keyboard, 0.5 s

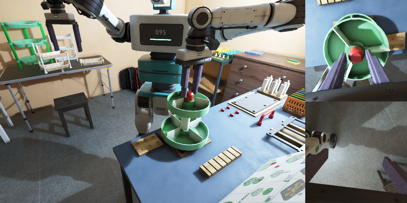R -446 175 855, 0 100 0, -98 0 21, 128. L 144 279 550, 0 100 0, -86 0 -51, 44. Base. Camera 517, 0 50 86, 100 0 0

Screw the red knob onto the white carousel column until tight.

L> q1 x20
